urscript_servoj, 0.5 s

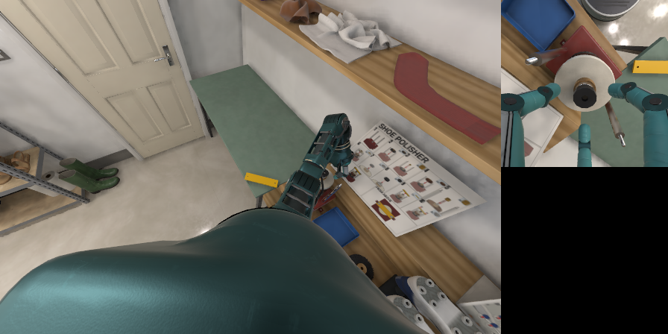R joints 16 44 63 -42 -112 -92, 547 -209 280, 0 0 -100, 49 87 0, 74, tips 0 -45 153, 39 22 152, -39 23 152. Torso joints 830. Camera 95 18 929, 49 14 -86, 27 -96 0
servoj([0.2853, 0.7757, 1.1041, -0.7409, -1.9549, -1.6055])
rq_move(128)
set_thumb([0.000, -0.045, 0.153])
set_index([0.039, 0.022, 0.152])
set_middle([-0.039, 0.023, 0.152])
set_torso([0.830])

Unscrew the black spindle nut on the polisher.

servoj([0.2904, 0.8020, 0.9552, -0.7037, -1.9514, -1.4074])
rq_move(127)
set_thumb([0.000, -0.046, 0.153])
set_index([0.039, 0.022, 0.153])
